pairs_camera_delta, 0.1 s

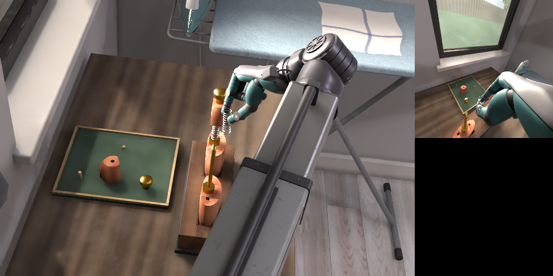R 43 -45 1121, -46 76 46, -44 -65 62, 0, tips 16 37 121, 16 62 122, 7 33 70, -8 28 65, -17 31 56. Base. Camera 1053, 9 -72 -69

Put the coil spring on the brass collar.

position x=+5 y=+4 z=-4 rotation rx=-0.6 ry=-0.5 rz=+0.1 thumb thumb_x=+2 thumb_y=+12 thumb_z=-4 index index_x=+1 index_y=-7 index_z=-2 middle middle_x=+0 middle_y=+0 middle_z=+0 ring ring_x=+0 ring_y=+0 ring_z=-1 little little_x=+1 little_y=-1 little_z=+1 | base forward=+0 left=+0 turn_left=+0.0
